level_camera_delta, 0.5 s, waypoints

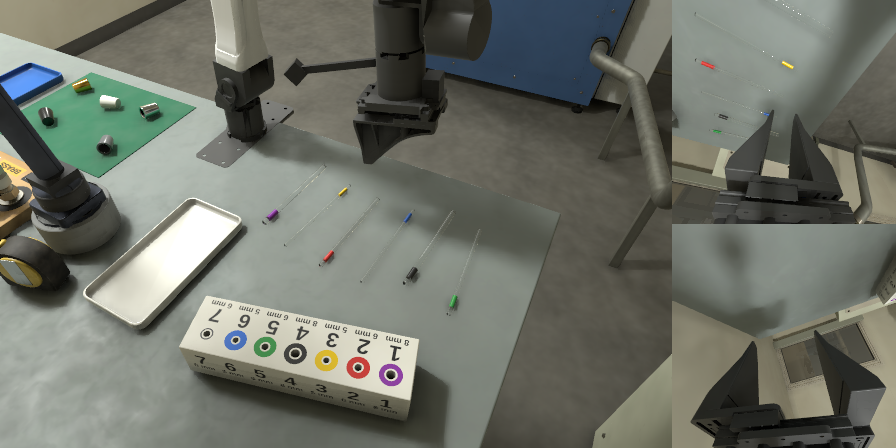R -260 366 54, 63 72 -29, 54 -15 83, 75. L 39 391 516, 9 99 -10, 37 6 93, 26. Camera 474, -2 72 70, 100 2 0

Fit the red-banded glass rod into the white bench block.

L494506478525570493500
